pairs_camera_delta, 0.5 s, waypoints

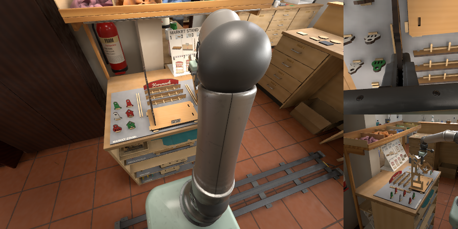R 134 -161 656, -2 60 80, -96 20 -18, 5. Base. Camera 551, 0 -64 -76

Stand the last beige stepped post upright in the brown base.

position x=-8 y=+22 z=-30 rotation rx=+18.1 ry=-5.5 rz=+7.3 grip=-5 | base forward=+0 left=+0 turn_left=+0.0
